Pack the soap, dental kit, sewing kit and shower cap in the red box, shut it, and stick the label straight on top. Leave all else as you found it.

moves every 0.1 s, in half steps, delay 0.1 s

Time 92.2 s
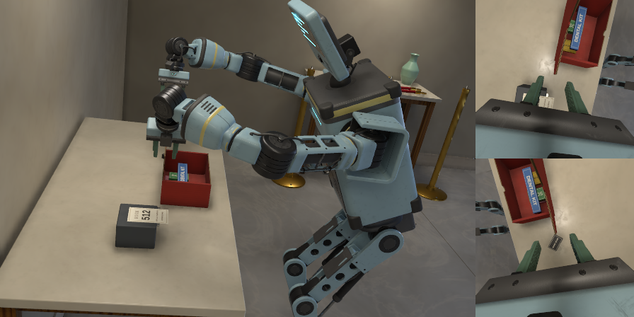C525 R458652672502595469400500492057e529615713 L465655570497591540600499508043e537622522

hold
R500514496500498500471 L502516506500502502485
R500530490 L503530514
R499540488 L501538518502502502500
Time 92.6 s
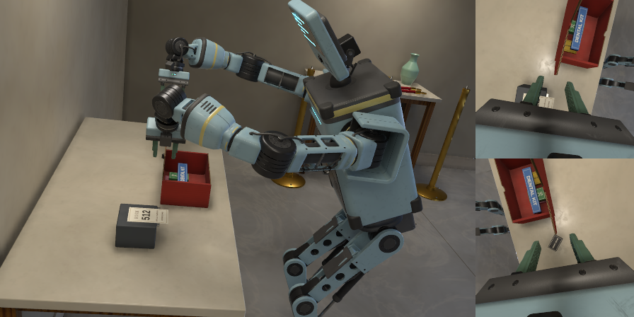C525 R459653671503595469400500491052e529616713 L464657570497591540600500508041e537623522

R499538488500500502500 L499536518
R500534490 L501532514
R500526492 L501524512
R500514496 L500516506
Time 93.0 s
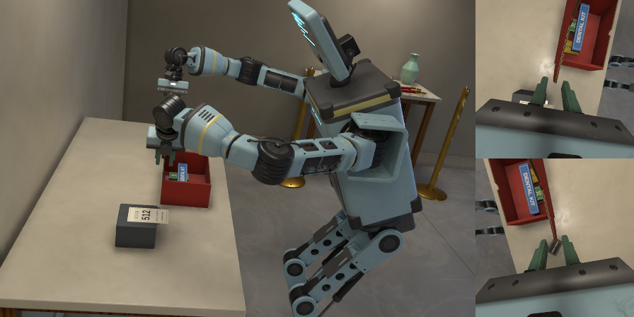C525 R459662669502595469400499491028e528620714 L465664574496591541600501507028e537627522

R500506498
hold
hold
R500500500500500500472 L500500500500500500472
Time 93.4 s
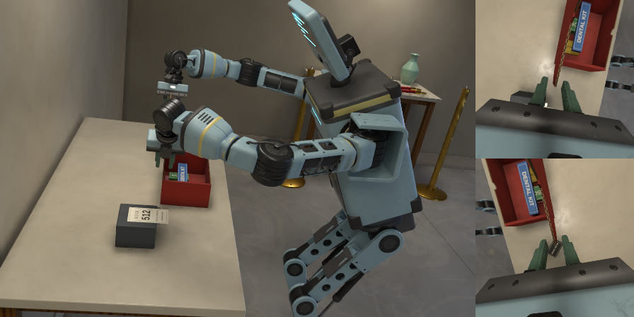C525 R459663668502595469400499491028e528621714 L464666575496591541600501507028e537628523

hold
R500498500 L500498500
hold
R502498500500502500500 L502498502500498500500
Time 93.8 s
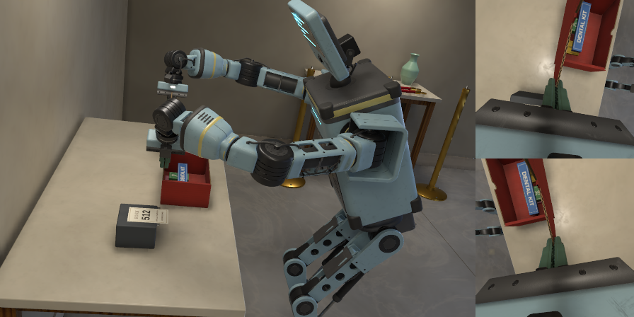C525 R459663668502595469400499491002e528621714 L464666575496591541600501507002e537628523

R506500500500510500500 L508500502500490500500e509494484
R512500499500520500500e514496533 L514500503500480500500
R520500497500528500500 L520500505500472500500
R524498497500534500500 L526500507500466502500
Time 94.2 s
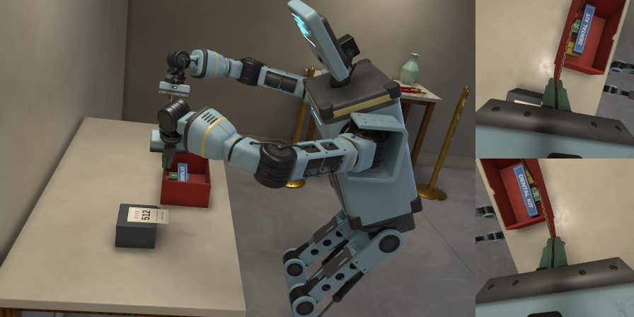C525 R460664668499595469400499502002e530621718 L466666575492591540598501518002e539627519

R526500495498536502500 L528500509502464502500
R526500493498538502500 L527502511502462502500
R524500491498538502500 L525502513502462502500
R525500489498538502500 L525502515502464502500
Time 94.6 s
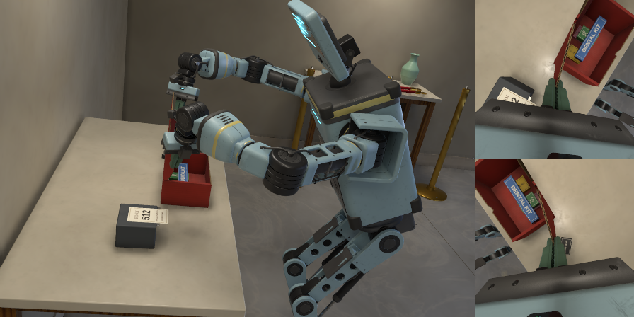C525 R466664668488595470405497530002e534621728 L472666577479591536589503545002e544628512

R525500487498538502500 L525502515502464502500
R525502485498538504500 L525502517502464504500
R525502485498538506500 L525504517502464504500
R525504485496536506500 L523504519504464504500
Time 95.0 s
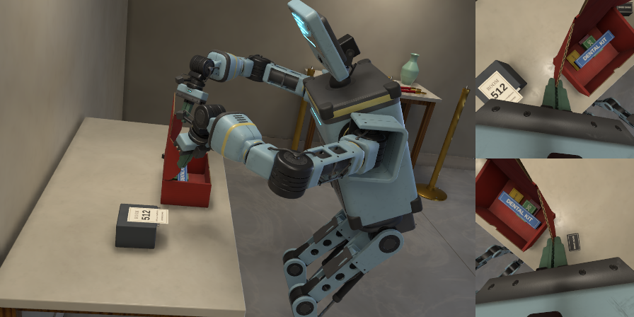C525 R472664665477594474417495556002e538620734 L477667580467590529573505568002e547627508

R521504483496536506500 L521506521504464506500
R521504481496536506500 L519508523504464506500e494496508
R519504481496536506500 L519508523506464506500
R519506481494536508500e498492496 L519506523506464508500
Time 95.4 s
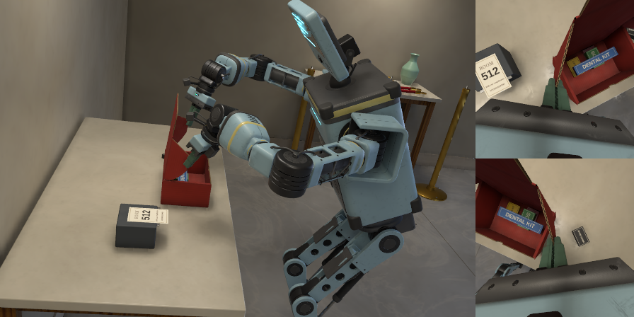C525 R477665662466592480436494577002e540619737 L481668584455587520551506586002e547627508

R519508479494538508500 L517508525506464508500
R519508479494538508500 L515508525506464508500
R517508479494536508500 L513510525506464508500
R515510479492534508500 L513510525508466508500
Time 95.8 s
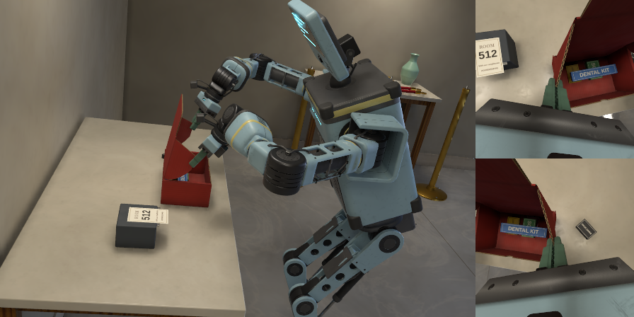C525 R481667658455588486461494592002e539618735 L485669589445583509524506597002e544628512

R513510477492536510500 L511512527508466508500
R511510477492534510500 L509512526509466510500
R511512481491530514500 L509512522509470512500e480512537
R515516485493524518500 L511516519507476516500
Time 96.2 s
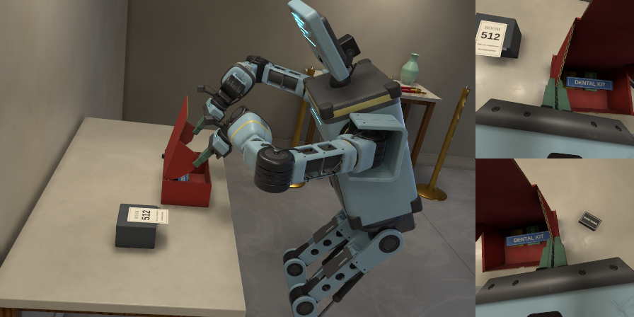C525 R484669653446584494486499599002e536620731 L487672594437578497497502600002e539631520

R516524493495514524500 L513524513505486524500
R518530499499504528500e504524508 L516530505503496530500
R518534503501500530500e504528506 L516534503498500532500
R516534503501498530500e504532506 L514534501499502530500e504530504
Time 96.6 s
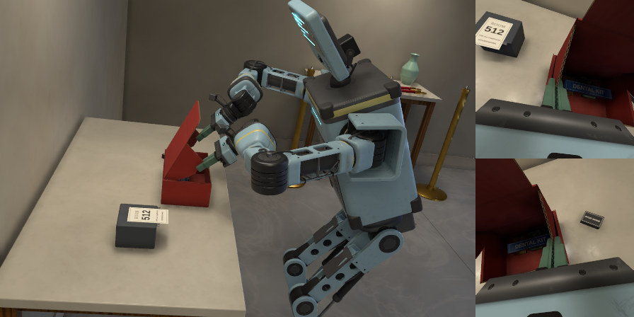C525 R488674652430571495495502600002e535625730 L489677596423563492488499599002e537636524

R512530503501498526500 L512530503499504526500e494492510
R508520502501498518500 L510524500499504516500e481438523
R502512500502498508500 L506514498500502508500e483440519
hold
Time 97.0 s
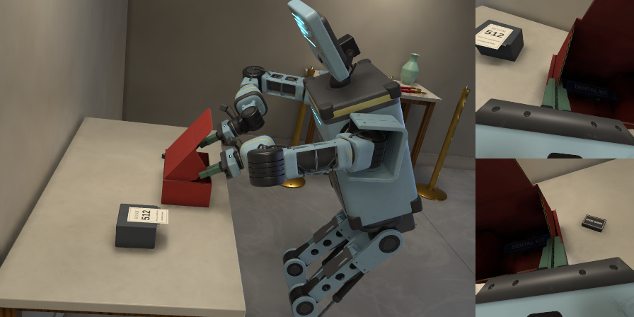C525 R490679652418557493493502600002e536631731 L491682597412548492490499599002e535634527

hold
L502504500
R500500500502500498540
R500500500502500498540
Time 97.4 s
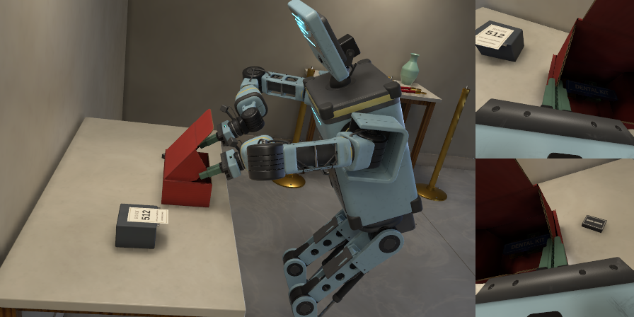C525 R490679652418557493492502600002e536632732 L491682596412547491490499599002e534630528

R504498500500500498540
R526492501500500498540
R546480498502494498535
R545450482504482498500e504466508
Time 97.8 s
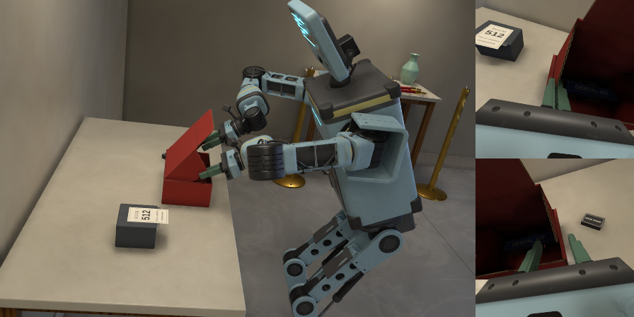C525 R494678652419558493492501600059e536632732 L492682597412547492490499599002e534631529

R536422468506470496500e506442510
R532412460506464496500e509434512
R530412459506464494500e511434513
R526416461506464494500e514438509
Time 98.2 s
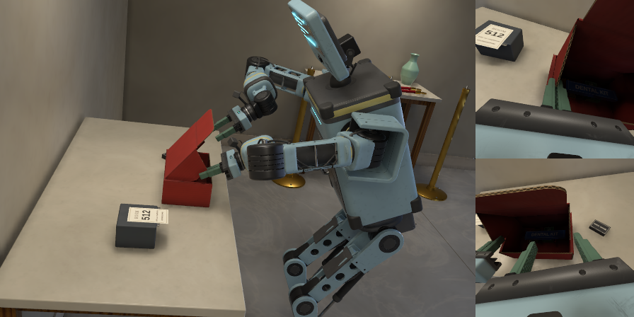C525 R503662646423560477469497595072e538621734 L492682597412547492490499600002e534630529

R520420463506464494500e516442509
R512428465506464494500e516448509 Le502502496
R506436468508464494500
R497444470508464494500
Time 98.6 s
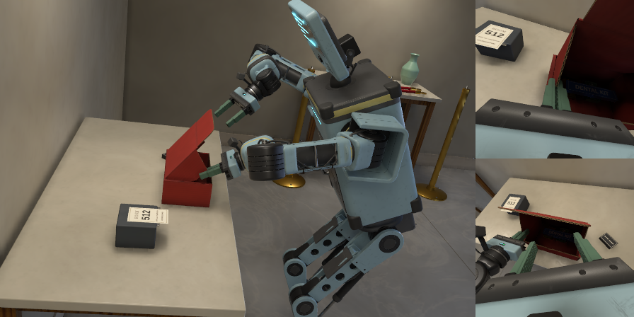C525 R507646638434565462445493583072e541609736 L492682597412547492490499600002e534631528

R491452472508464494500
R483460475508464494500
R477464477508464494500
R471472479508464494500
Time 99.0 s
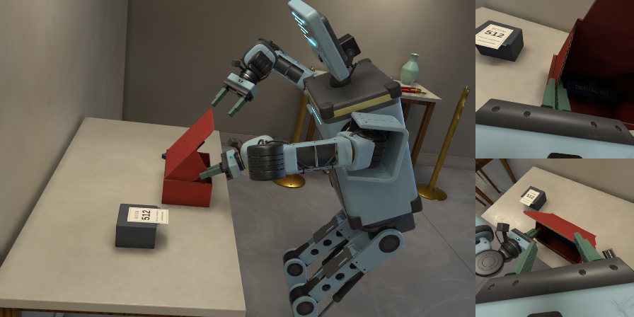C525 R504636632449571451424491565072e542603736 L492682597412547492490499600002e534631528

R469478480508464494500
R467486482510464494500
R465490482510464494500
R465494482510464494500
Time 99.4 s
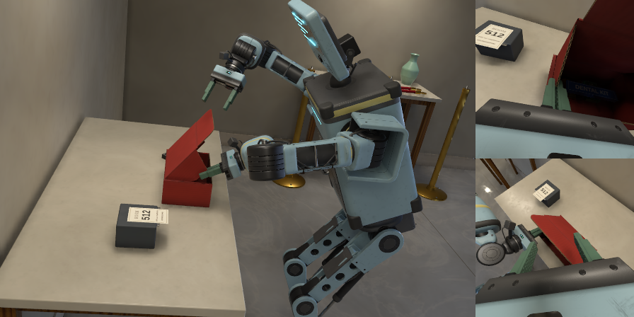C525 R497631627467576444409491541072e539603731 L492682597412547492490499599002e534631528

R465500484512466493500
R465508484514466493500
R465520486516466493500
R465532488516468493500
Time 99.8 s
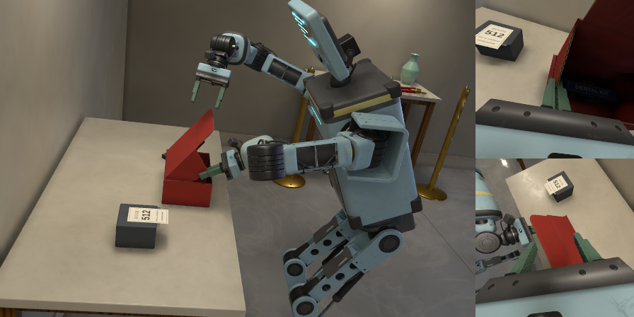C525 R490632624487583446401494515072e533605721 L492682597412547492490499600002e534631528

R469540488516470493500
R476546491516474493500
R490546494514478495500e486508455
R514544499508488498500e496508494
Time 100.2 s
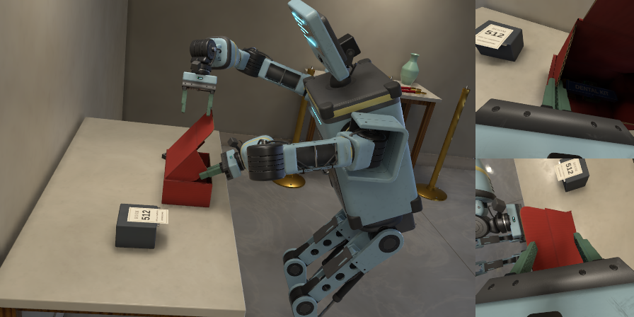C525 R484640621503590456400500493072e528608707 L492682597412547492490499600002e534631528

R534542502
R536548506
R526558505
R510564502
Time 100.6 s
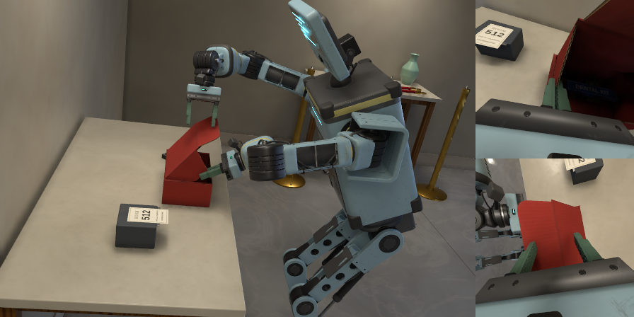C525 R490650622505590457401500490073e528611709 L492682597412547492490499600002e534631528

R494566502
R480566501
R470562499502500502500
R466552498
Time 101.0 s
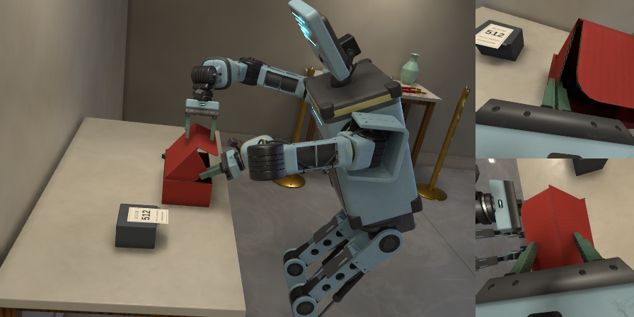C525 R489663622506590458401501489073e528618710 L492682597412547491490500599002e534631528

R470542499
R482528499
hold
R494504500
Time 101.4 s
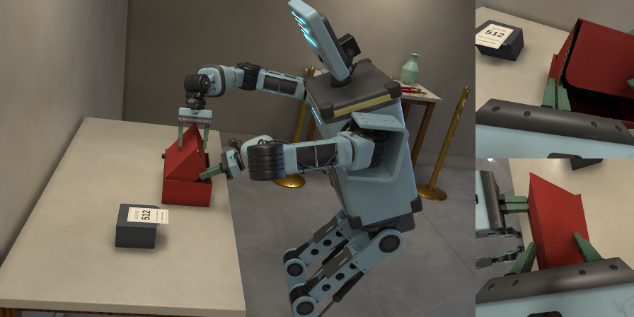C525 R485670621506591458401501489073e526623707 L492682597412547491490500599002e534631529

hold
L500502500502502498512
hold
L500500500
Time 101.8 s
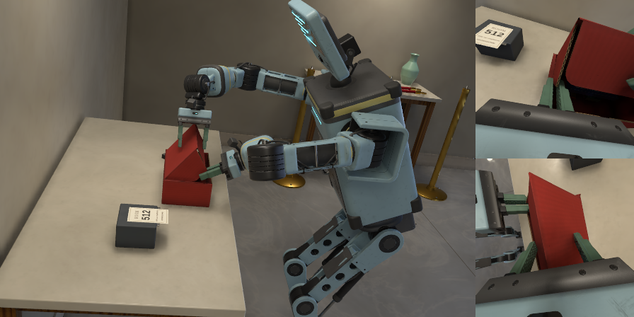C525 R484670621505591458401501489073e526623707 L492682597413548492491499600014e534631528

hold
L502498500
L522496499
L542492494496502498500e498484500
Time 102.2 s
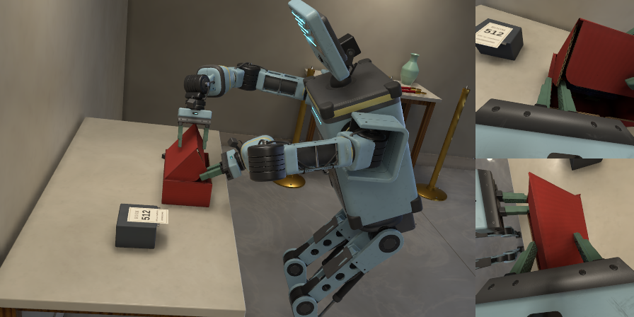C525 R484670621505591458401501489073e526623707 L493682597413548492491499600014e535631528

L537492478486512491500e507462480
R498504502500500504500 L520490459479518485500e522454453
R502510500499500512500 L509492448477520483500e533452438
R508518502499502520500 L505492446477522483500e541454434
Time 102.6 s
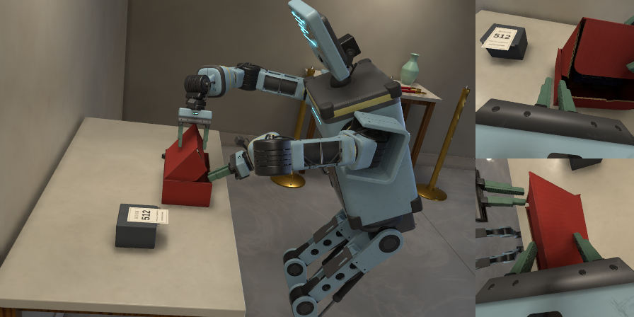C525 R485670621504591458401499489073e526623707 L499680590416554495501510599014e537624523

R512524503499502528500 L501492442475524487500e547456434
R516530503498500534497 L493492436474524493500
R518534503498500538496e514500541 L483494431474524497500
R516536503496500538509e512502533 L476496427474524501500e567494431
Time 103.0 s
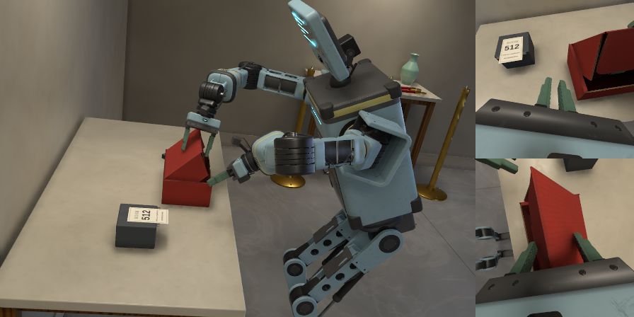C525 R488675622483588456403476490071e529623715 L499678577421561498520528594014e547615509

R514536503496500534500 L468498426474524505500e574522428
R512534503499500526500 L464498426474524509500e575538434
R510520502502500502500 L463500430473524511500e569532447
R508506502503500476500 L465502436474524509500e560528461
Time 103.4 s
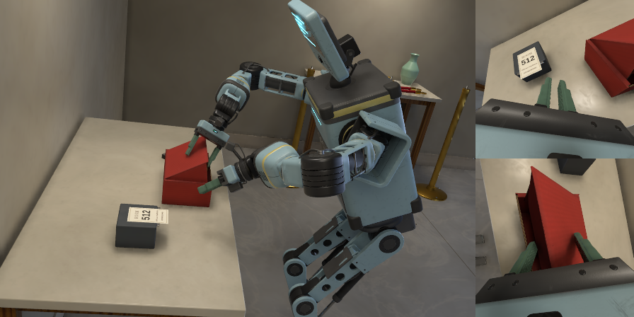C525 R491682622464581453411455490074e531625721 L492678560419558501534547581014e563618494

R504500500504500462500 L468502448474524509500
R506502500504500460500 L474506459472524507500
R506506500502500460500 L476508467472522505500e523510487
R506510500502500460500 L477510475472522505500
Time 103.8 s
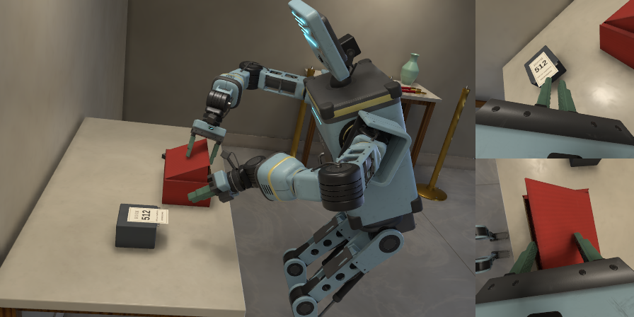C525 R492681622485589456403478489074e530624718 L486679549416555504545564562014e573622488

R506512500504500460500 L481512481470522503500
R506518500504500460500 L483510487470520503500e500508500
R504520500504500466500 L484512493470520501500
R502522500503500474500 L486514495470520501500
